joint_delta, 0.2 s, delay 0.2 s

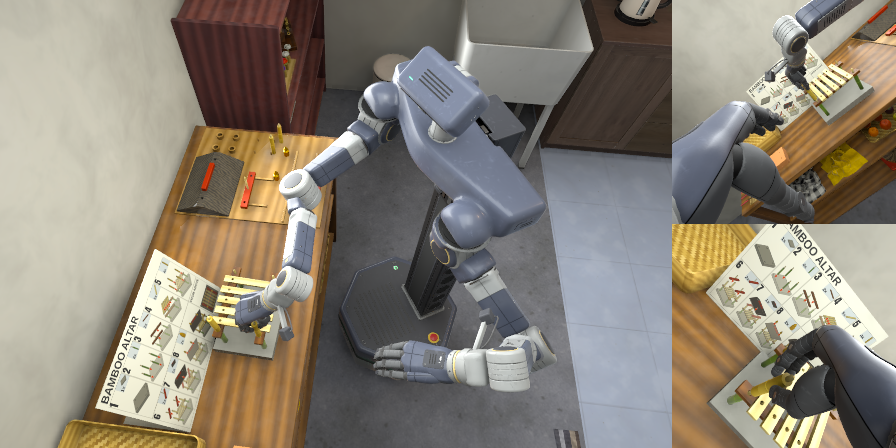R joints -22 79 -66 46 27 -91 75, 591 139 224, 2 -4 -100, 97 -25 3, 9, tips 16 34 124, 24 57 125, 6 58 125, -11 43 56, -22 42 51. L joints 100 70 -38 101 113 -104 -31, 313 409 395, 19 -15 -97, -77 60 -24, 96, tips 15 12 123, 21 -106 124, 4 -106 125, -13 -107 122, -28 -104 102. Torso joints 624. Base. Camera 550 594 1374, -20 -49 -85, -92 38 0

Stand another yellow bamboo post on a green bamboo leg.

R499495500497497506502491t499508498i500498499m500495498r500500500l500500500 L499500499499499501500500
